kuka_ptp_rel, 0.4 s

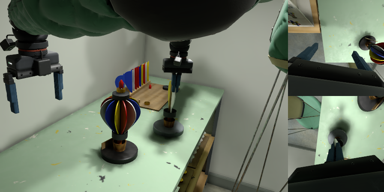R joints 85 17 -116 121 -110 69 157, 485 85 217, 0 0 -100, 75 66 0, 3. L joints -4 81 -9 111 77 -82 22, 579 624 291, 0 0 -100, 0 -100 0, 110. Torso joints 929. Base. Camera 14 948 547, 55 -76 -35, -80 -60 6

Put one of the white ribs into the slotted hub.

R: PTP_REL {A1 -0.56, A2 -0.11, A3 -0.26, A4 -0.40, A5 -0.58, A6 -0.16, A7 -0.02}
R: GRIP(0.3)
